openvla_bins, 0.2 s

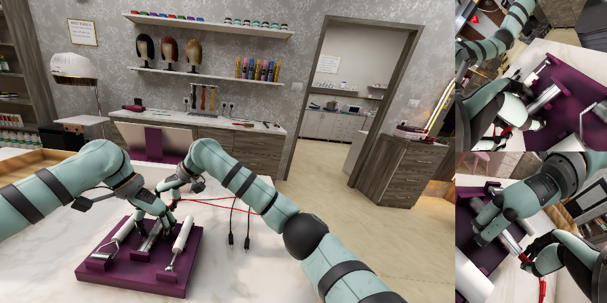R -170 162 487, -10 92 38, -99 -10 -1, 7, tips 12 28 104, 20 48 105, 5 48 105. L -177 196 413, -10 93 37, -100 -10 -3, 39, tips 13 -13 105, 21 -65 106, 5 -65 105. Base. Camera 1281, 10 -93 -36

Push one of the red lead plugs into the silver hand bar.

128 128 127 128 128 128 0 128 128 128 128 128 128 128 128 128 128 128 128 128 128 128 127 128 128 128 128 128 128 128 128 128 128 128 128
